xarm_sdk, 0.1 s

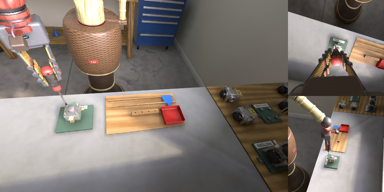R 590 -58 255, -1 2 -100, -38 92 2, 31. Camera 952 172 601, -61 17 -77, 12 98 13
arm.set_servo_cartesian([590.4, -58.4, 254.9, 178.6, -0.3, -157.6])
arm.set_gripper_position(197)

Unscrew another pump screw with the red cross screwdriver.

arm.set_servo_cartesian([590.3, -59.1, 249.1, 178.6, -0.3, -150.3])
arm.set_gripper_position(139)
